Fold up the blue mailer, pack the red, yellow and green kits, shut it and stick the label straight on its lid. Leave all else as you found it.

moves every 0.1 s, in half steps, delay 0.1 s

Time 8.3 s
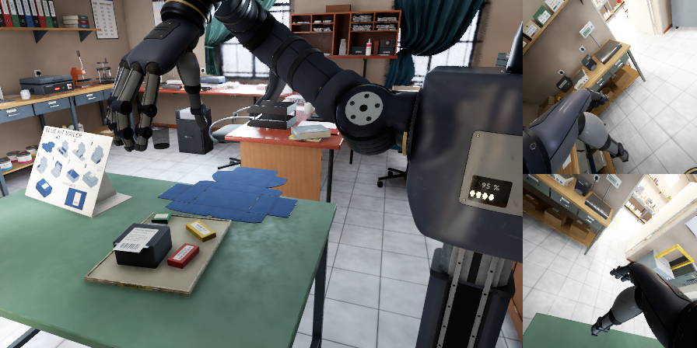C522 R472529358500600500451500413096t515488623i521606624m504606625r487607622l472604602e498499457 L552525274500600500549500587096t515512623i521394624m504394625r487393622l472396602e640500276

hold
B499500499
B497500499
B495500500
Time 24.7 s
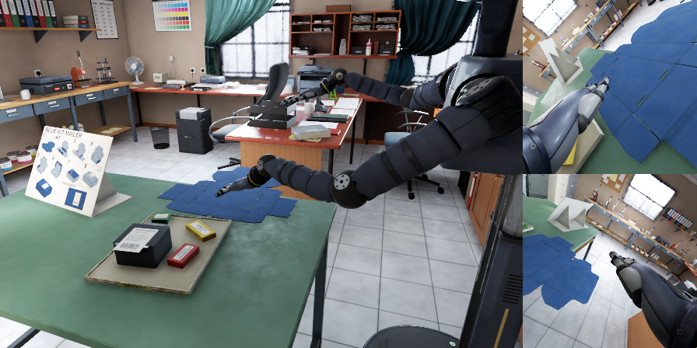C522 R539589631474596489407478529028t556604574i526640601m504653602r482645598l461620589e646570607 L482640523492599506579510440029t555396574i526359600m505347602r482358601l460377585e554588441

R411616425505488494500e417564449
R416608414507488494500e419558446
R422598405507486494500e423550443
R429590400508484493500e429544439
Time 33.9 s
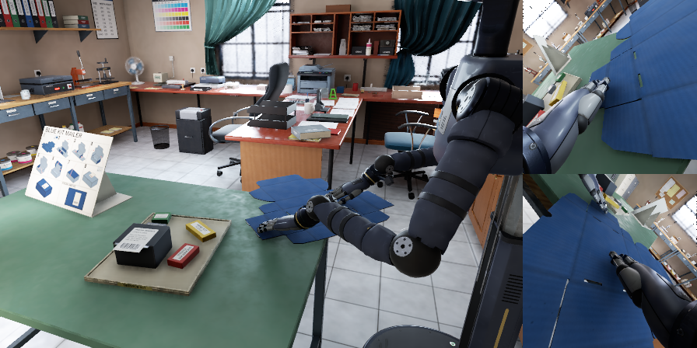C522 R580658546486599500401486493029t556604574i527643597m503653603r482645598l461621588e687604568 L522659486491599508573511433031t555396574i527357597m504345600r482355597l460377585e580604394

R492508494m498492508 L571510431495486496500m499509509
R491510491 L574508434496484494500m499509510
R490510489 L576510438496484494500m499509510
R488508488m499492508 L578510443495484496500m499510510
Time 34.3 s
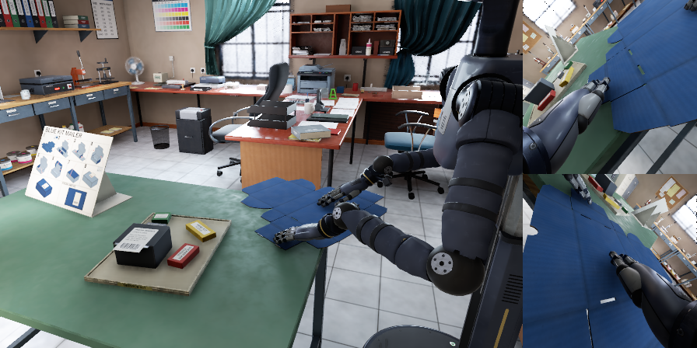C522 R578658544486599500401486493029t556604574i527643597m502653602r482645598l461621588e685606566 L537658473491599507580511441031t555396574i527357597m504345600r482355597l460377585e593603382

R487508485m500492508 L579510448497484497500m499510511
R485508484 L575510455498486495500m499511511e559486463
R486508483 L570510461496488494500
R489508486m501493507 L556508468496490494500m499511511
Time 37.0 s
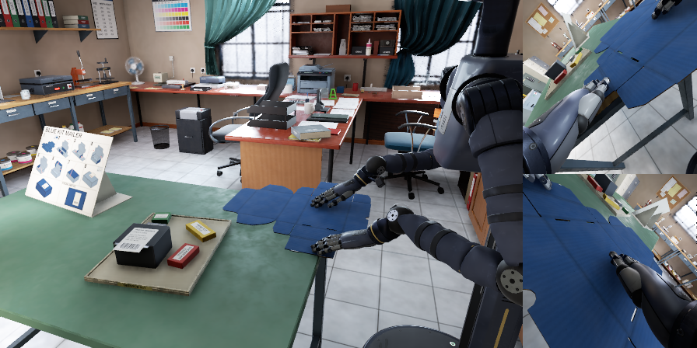C522 R572658543487599500401487492030t556604574i527643597m507653602r482645598l461621588e680609566 L563658465489599505588512455030t555396574i527357597m501346601r482355598l460377585e618604376

R503504503m494493508 Lm508515515
R503496503m494493508 Lm508516515
R500484509497504492500
R496470523493510492500m496494506 Lm507516514
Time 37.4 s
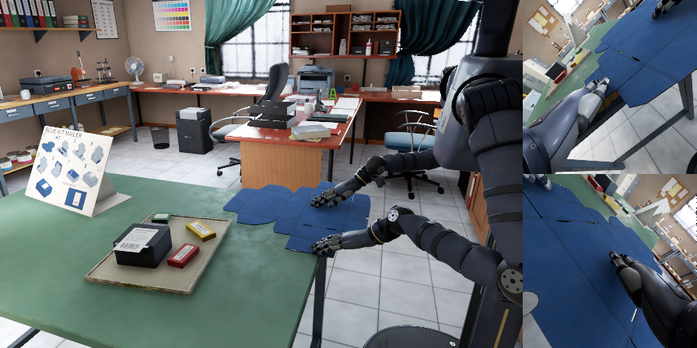C522 R572657543488599499401488493029t556604574i527643597m503652604r482645598l460621588e679608567 L563658465489599505588513455030t555396574i527357597m503346602r482355598l460377585e618604376

R490458542483516490500m498494505 Lm507515513
R482448569472526485500m501502498
R477446590464534482500m504506494 L509510500m507515513
R474446600460538482500m504507493 L509504500
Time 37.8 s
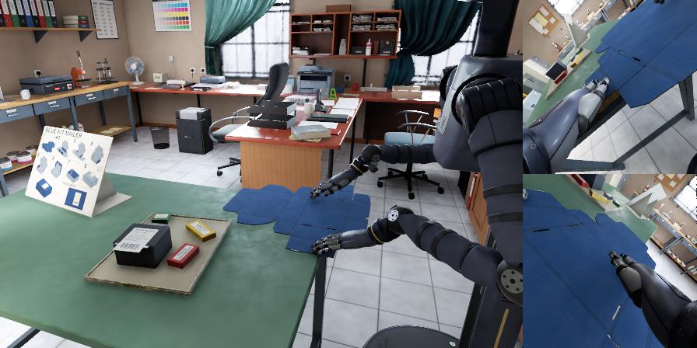C522 R570648554495599486400496508027t556604574i527643597m501648608r482645598l460621588e675605575 L563658465489599505589513455030t555396574i527357597m504347602r482355598l460377585e618604376

R475446603457540483500 L508496501
R475446603457540483500 L509486509496502494500m505515513
R476446601457540483500 L510482526497502497500m503512511
R478446602458540481500 L515486555500502500500m502508507
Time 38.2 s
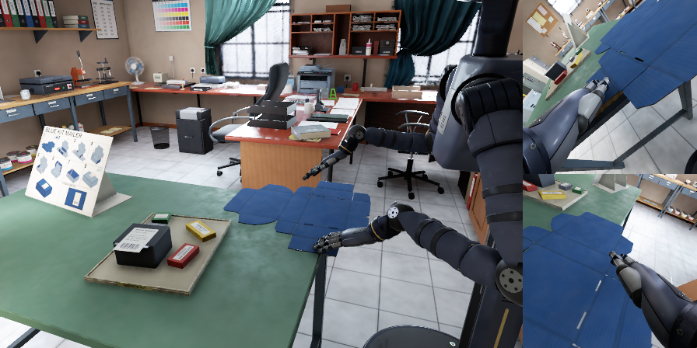C522 R565636575499590457408516535029t556604574i527643597m504653603r482645598l460621588e667601583 L564656467489599505588512455025t555396574i527357597m509355610r482355598l460377585e618605378

R476452597458538481500 L518492581503502503500m502506506e504542568
R472464582459538484500 L521496595504502506500m501504504e509544581
R465478559459540484500 L521498599504502506500m497497498e513540587
R458494536460540482500 L523498600504502506500m495491492e516534591
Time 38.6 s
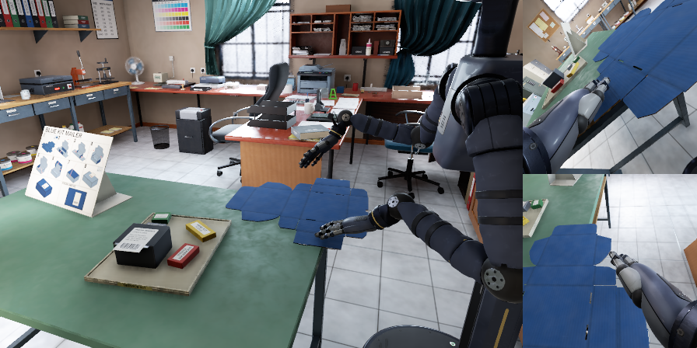C522 R559626593493573432424541551029t556604574i527643597m504653602r482645598l460621588e655597588 L567654484486599507587516454022t555396574i527357597m510362617r482355598l460377585e621614394

R452504520460538482500 L524502598504502506500m495489490e516528591
R450510513460538482500 L526512597504502506500m497492492e518522587
R451512511460540482500 L528520589m499493493e515516579
R451512511458540481500 L524526572e511510564
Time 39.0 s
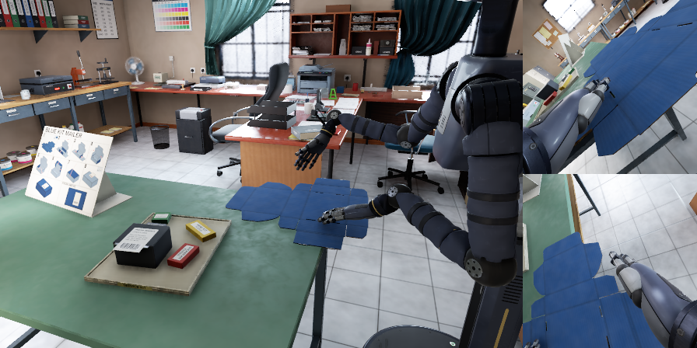C522 R549626597479551416447566553029t556604574i527643597m504653602r482645598l460621588e642597587 L572656505482598509586520453028t555396574i527357597m505350606r482355598l460377585e624619413

R451510511459540484500 L518528548
R452508509459540484500 L510528522
R453510507460538482500 L502524505m500500499
R452510509460538482500 L501520498m500501501
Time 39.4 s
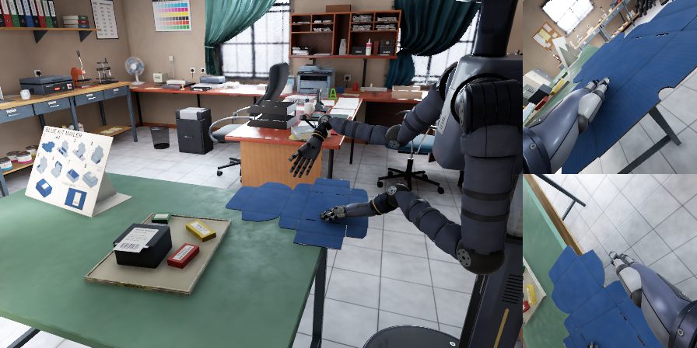C522 R537627599459527413471586541029t556604574i527643597m504653602r482645598l460621588e630596584 L575661514481598510586521453031t555396574i527357597m504345600r482355597l460377585e625619419

R456510509464536484500 L501518498
R466508507471528487500 L499516497m501504504r501501502
R476504505482518492500 Li500501502m501504504
R488502503491510496500 Lm501505506
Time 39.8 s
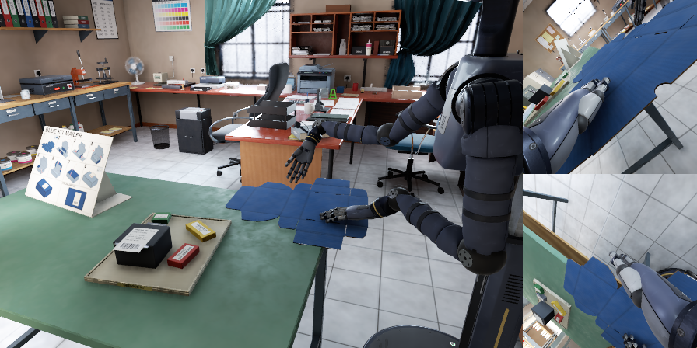C522 R529628600442512420488597523029t556604574i527643597m504653602r482645598l460621588e623593583 L575662514479597511585524454032t555396574i527355594m504343598r482353595l460377585e626619418

Li500503504m501503504r501504504
Lm501504505r501505505
Lm501505506r501504504
Li500504504m501506507
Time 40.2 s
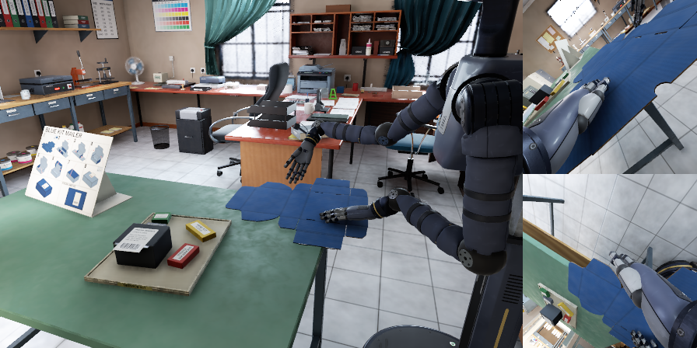C522 R528628601440510421490597521029t556604574i527643597m504653602r482645598l460621588e623593583 L575662514479597511585524454032t555396574i527355595m504344598r482354596l460377585e625619418

Li500503503
R497502501 Li500504504m501506507
Lm501506508r501504504
Li500504505r501504505
Lm502508509
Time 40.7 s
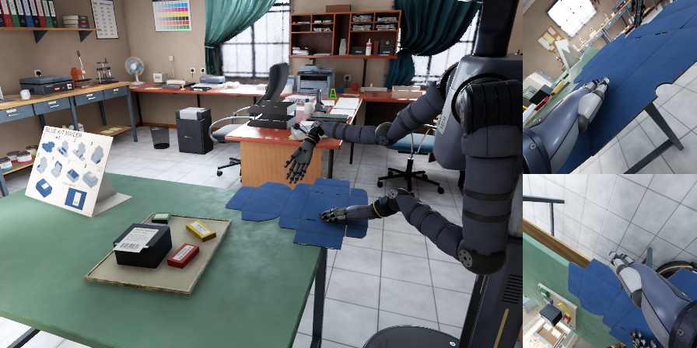C522 R528629601440511421490597521029t556604574i527643597m504653602r482645598l460621588e622593583 L575662514479597511585524454031t555396574i527356596m504344599r482354596l460377585e625619418

Lm502509509r501504505
Rl500503497
Rt507495503i499497504m500499501 Lm501508509
Rt521473516i497487513m500491508r501496504 Lm501508509r501504504
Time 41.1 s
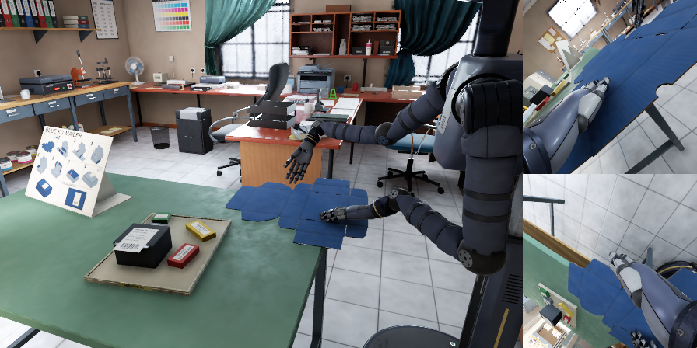C522 R528629601440511421490597521030t556604574i527643597m504653603r482645598l460622586e622593583 L575662514478597512585525454031t555396574i527356597m504345600r482355597l460377585e625619418

Rt517444535i496477520m500475518r502486513l503496505 Lm501509510
Rt488419544i496469521m500467517r504476518l506492509
Rt443410533i497479513m500468512r504469518l509487513
Rt447441517i498485507m500478506r503478511l508486512 Lm501510510
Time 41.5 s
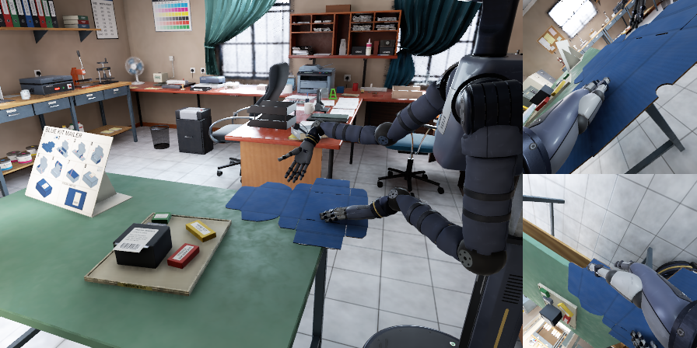C522 R528629601440511421490597521068t566537617i522616620m504623621r485626614l465618592e622593583 L575662514478597512585525454030t555396574i527357597m504345601r482355598l460377585e625619418

Rt463469501m500488503r501487505
Rt487487497
Rt493493498l501499501 Lm502510510
hold
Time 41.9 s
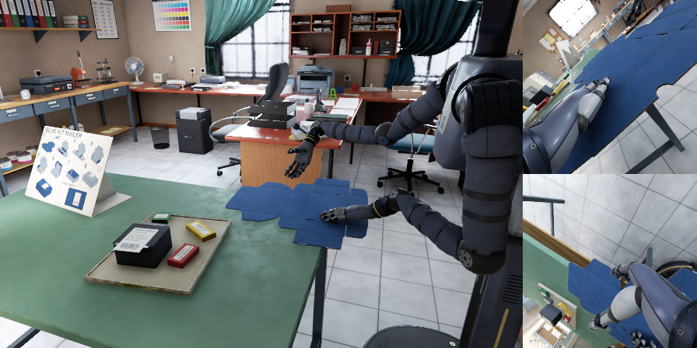C522 R528629601440511421490597521096t518490624i521606624m504607625r487608621l471602603e622593583 L575662514478597512585525454030t555396574i527357597m504346601r482356598l460377585e625619418

Lm502510511
Lr501503503
Lm501511511
Lm501510511
Lr501503504
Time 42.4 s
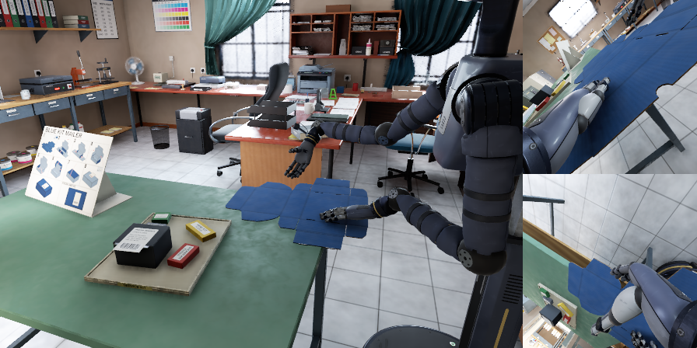C522 R528629601440511421490597521096t515488623i521606624m504607625r487607621l472604602e622593583 L575662514478597512585525454030t555396574i527357597m504346601r483356598l460377585e625619418

Lm501511511
Li500502502m501510510
L503516497495500491500r501502503
Lm501510510
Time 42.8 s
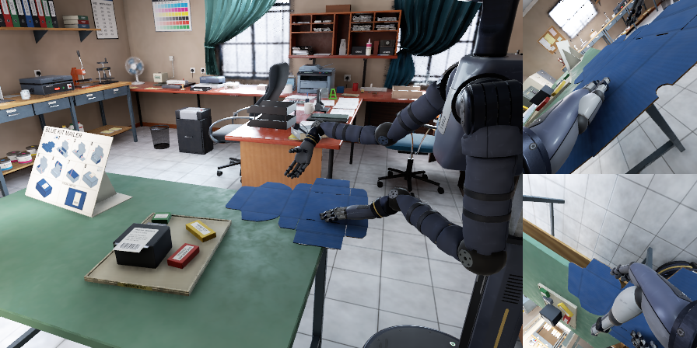C522 R528629601440511421490597521096t515488623i521606624m504607625r487607621l472604602e622593583 L575662514478597512585525454030t555396574i527357597m504346601r483355598l460377585e626619418

Lm502511510r501503503
Lm502511511r501506506
Lm502512511r501505505
Lr500502501
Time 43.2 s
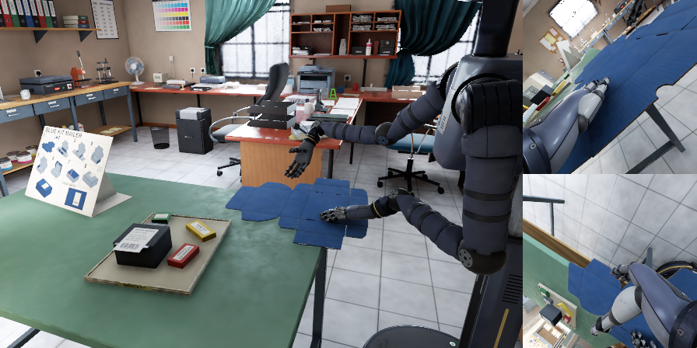C522 R528629601440511421490597521096t515488623i521606624m504607625r487607621l472604602e622593583 L575662515478597512585525454030t555396574i527357597m504346601r483356599l460377585e626619418

hold
Lm501512512
hold
Li500501501m502513513r501501502
L502514495
hold
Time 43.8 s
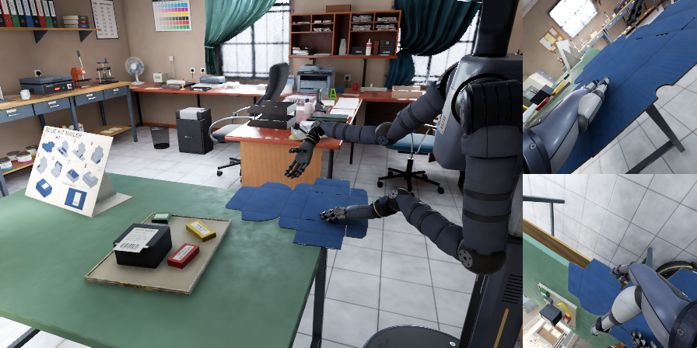C522 R528629601440511421490597521096t515488623i521606624m504607625r487607621l472604602e622593583 L575662515478597512585525454030t555396574i527357597m504346601r482355597l460377585e626619418

hold
Lr500502502
hold
Lm501513513
Li499501501
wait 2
Li500501502m501514513
hold
Li500501501r500501502
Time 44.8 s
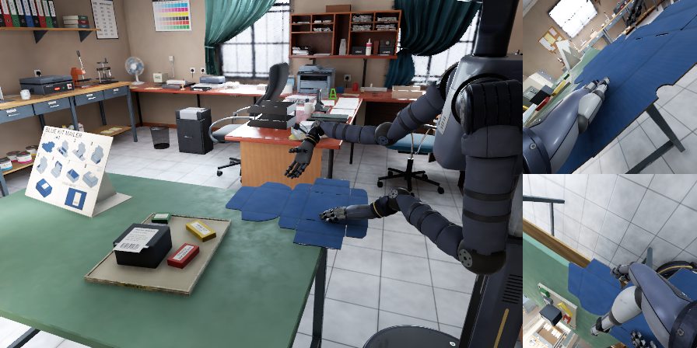C522 R528629601440511421490597521096t515488623i521606624m504607625r487607621l472604602e622593583 L575662514478597512585525454030t555396574i527357597m504346601r483356598l460377585e626619418

Li500501501r500501501
Lm502514513
Lr500501500
Lr500501501
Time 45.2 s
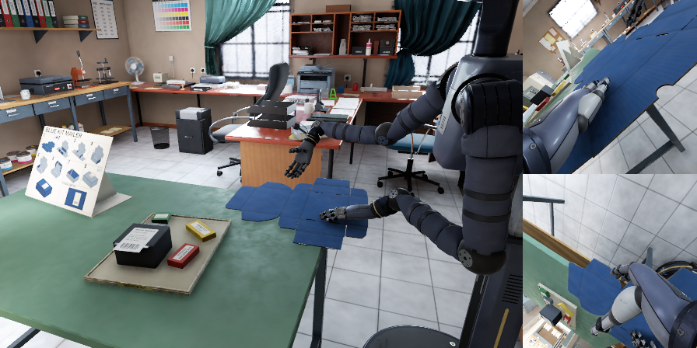C522 R528629601440511421490597521096t515488623i521606624m504607625r487607621l472604602e622593583 L575662514478597512585525454030t555396574i527357597m504346602r482356598l460377585e626619418

Li500501500
Lr500501502
Lm502514514r500501501
Li500501502
hold
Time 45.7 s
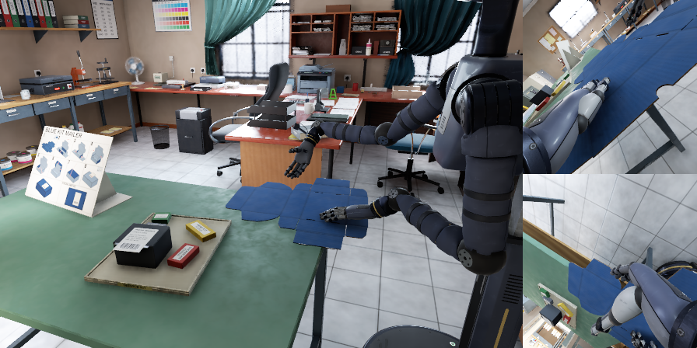C522 R528629601440511421490597521096t515488623i521606624m504607625r487607621l472604602e622593583 L575662514478597512585525454030t555396574i527357597m504346601r482355598l460377585e626619418

hold
Li500500501m501514513
hold
Li500500499
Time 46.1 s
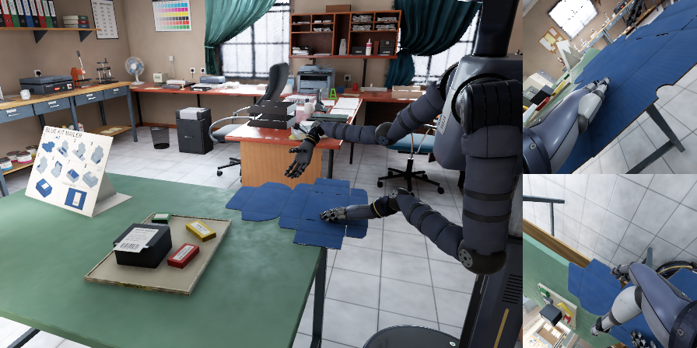C522 R528629601440511421490597521096t515488623i521606624m504607625r487607621l472604602e622593583 L575662514478597512585525454030t555396574i527356597m504346602r482356598l460377585e626619418

Li500502502
Li500501501
Li500501500
Lm502514514r500501502
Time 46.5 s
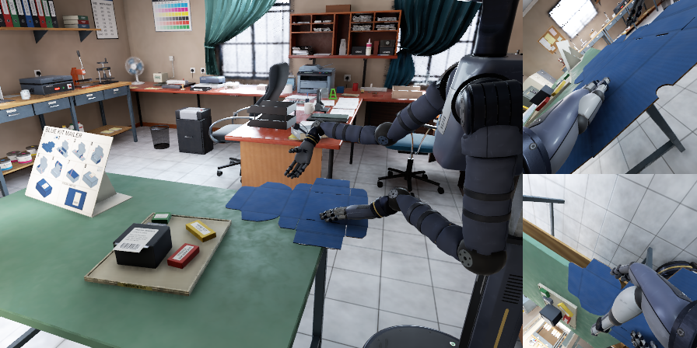C522 R528629601440511421490597521096t515488623i521606624m504607625r487607621l472604602e622593583 L575662514478597512585525454030t555396574i527357597m504346602r482356598l460377585e626619418

hold
Li500501502r500501501
Li500501501m501514513r499500500
Li500501502m501515514
Li500500501r500501501
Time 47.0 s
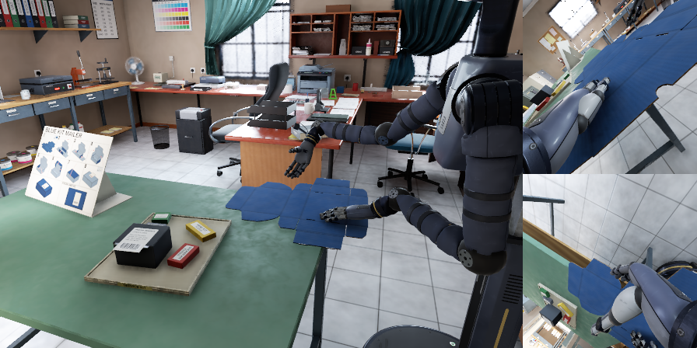C522 R528629601440511421490597521096t515488623i521606624m504607625r487607621l472604602e622593583 L575662514478597512585525454030t555396574i527357597m504346602r482355597l460377585e626619418

Li500501502r501500500
Li500500501
Lr500500501
hold
Li500502501r500501500
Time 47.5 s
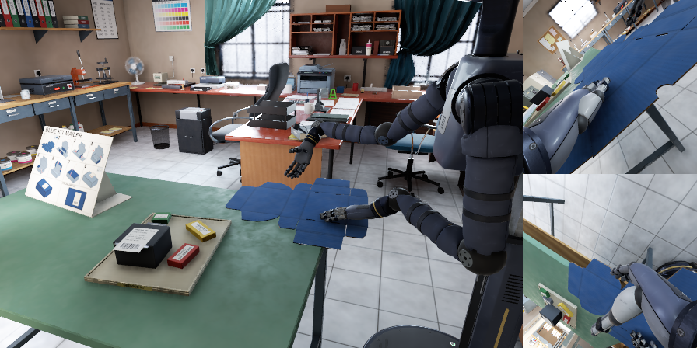C522 R528629601440511421490597521096t515488623i521606624m504607625r487607621l472604602e622593583 L575662514478597512585525454030t555396574i527356597m504346602r482354597l460377585e626619418

Li500502502
Li500501500m502515513r500499499
Li500500499
Lr500499498
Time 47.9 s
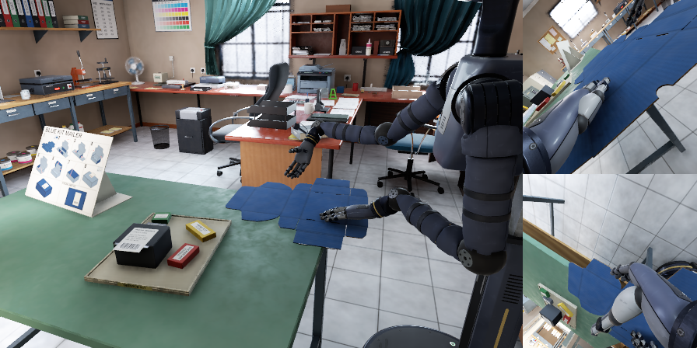C522 R528629601440511421490597521096t515488623i521606624m504607625r487607621l472604602e622593583 L575662514478597512585525454029t555396574i527357597m504347602r482355598l460377585e625619418

Lr500499498
Li500499499m501516514r500500499
Li500500501m501516515r500500499
Lm501515514r500499497
L504516495r499499497
